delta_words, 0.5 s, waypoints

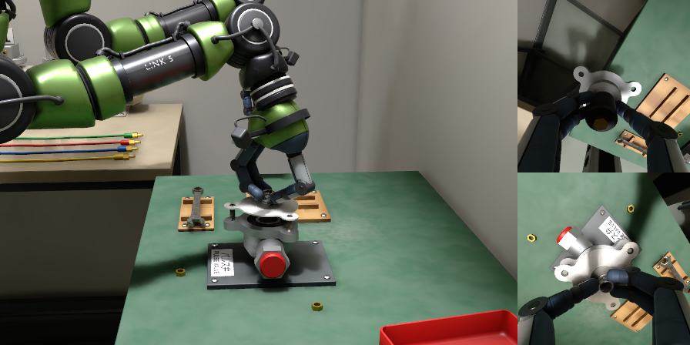R 14 353 927, -11 99 10, -78 -15 61, 10, tips 0 -14 129, 12 12 130, -12 14 131. L 7 336 1348, 0 100 1, 47 0 -88, 26, tips 0 22 145, 12 -21 146, -12 -21 146. Base. Camera 457, 0 32 95, 100 0 0

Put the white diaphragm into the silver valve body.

R left 1 down 2 away 1 close 10t500503498i500499499m500497499 L up 1 close 15t500476491i500524489m500523491 B500500500
